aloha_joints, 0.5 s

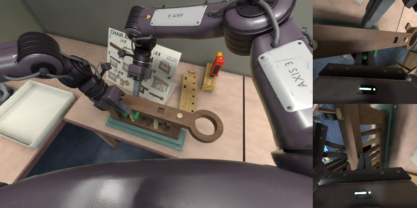R joints 105 -4 -121 63 -68 67 89, 436 69 244, -59 23 -77, 72 -28 -64, 1. L joints 109 61 -109 129 -57 22 142, 360 102 251, -11 -49 -86, -32 -81 50, 13. Torso joints 809. Base. Camera 125 -1 685, 51 -2 -86, -4 -100 0
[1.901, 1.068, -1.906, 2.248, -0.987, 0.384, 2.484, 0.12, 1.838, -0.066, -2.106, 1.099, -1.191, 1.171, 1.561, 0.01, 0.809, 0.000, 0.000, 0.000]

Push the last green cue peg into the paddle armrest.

[1.932, 1.087, -1.938, 2.271, -0.968, 0.375, 2.489, 0.00, 1.847, -0.110, -2.183, 1.029, -1.175, 1.254, 1.521, 0.05, 0.810, 0.000, 0.000, 0.000]
